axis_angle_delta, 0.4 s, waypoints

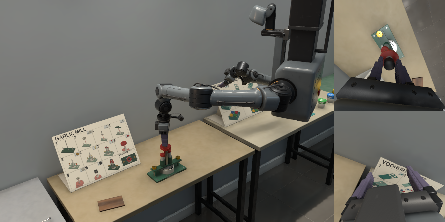R 514 -337 1140, 71 -40 -58, -3 -84 54, 94. L 564 343 1015, 0 0 -100, -43 90 0, 34. Base. Camera -252 1641 1919, 47 -77 -43, -86 -51 -4

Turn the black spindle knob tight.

left position: 0.0 0.0 0.0; gripper: 0.0
